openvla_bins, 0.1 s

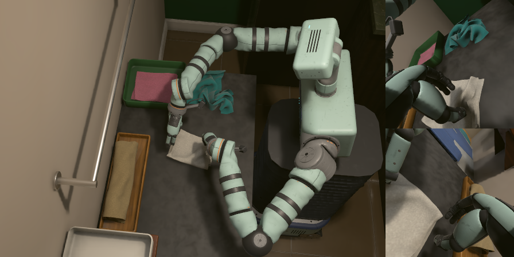R -68 31 1561, -8 44 89, -32 83 -45, 32, tips 12 17 104, 18 62 105, 3 62 105. L 64 70 1543, -1 46 89, 43 81 -41, 35, tips 13 -16 104, 18 -63 105, 4 -63 105. Base. Camera 1471, 2 -46 -89

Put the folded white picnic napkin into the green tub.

128 131 127 128 128 127 103 128 128 128 128 128 128 128 128 128 127 130 128 127 133 138 110 128 128 128 128 128 128 128 128 128 128 128 128
